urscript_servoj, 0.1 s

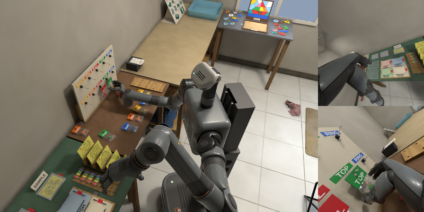R joints 5 26 21 78 117 44 -9, 557 -682 872, 86 -50 -7, -50 -87 4, 54, tips 17 7 123, 26 78 125, 6 77 125, -15 76 121. L joints 57 97 -3 105 98 -103 31, 467 387 1355, 0 0 -100, -100 0 0, 96, tips 17 13 122, 29 -106 123, 6 -107 125, -18 -107 121. Torso joints 652. Base. Camera 414 777 2098, -11 -69 -71, -99 15 1
servoj([0.0899, 0.4454, 0.3711, 1.3537, 2.0385, 0.7725, -0.1654]) # right
rq_move(113) # right
set_thumb([0.017, 0.007, 0.123]) # right
set_index([0.026, 0.078, 0.125]) # right
set_middle([0.006, 0.077, 0.125]) # right
set_ring([-0.015, 0.076, 0.121]) # right
servoj([0.9905, 1.6987, -0.0573, 1.8392, 1.7138, -1.7975, 0.5332]) # left
rq_move(0) # left
set_thumb([0.017, 0.013, 0.122]) # left
set_index([0.029, -0.106, 0.123]) # left
set_middle([0.006, -0.107, 0.125]) # left
set_ring([-0.018, -0.107, 0.121]) # left
set_torso([0.652])
set_base([0.000, 0.000, 0.0000])

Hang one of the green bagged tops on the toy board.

servoj([0.0904, 0.4443, 0.3701, 1.3507, 2.0346, 0.7724, -0.1608]) # right
rq_move(121) # right
set_thumb([0.017, 0.008, 0.123]) # right
set_ring([-0.015, 0.075, 0.121]) # right
servoj([0.9916, 1.6980, -0.0582, 1.8392, 1.7133, -1.7979, 0.5334]) # left
